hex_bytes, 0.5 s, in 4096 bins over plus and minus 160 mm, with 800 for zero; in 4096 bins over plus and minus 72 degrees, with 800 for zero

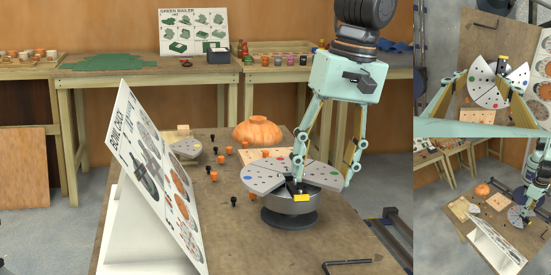R 233 403 916, -17 99 -1, -98 -17 -11, 87. Base. Camera 507, 0 34 94, 100 1 0

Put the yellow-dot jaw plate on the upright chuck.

8038007AF800800800722800800800
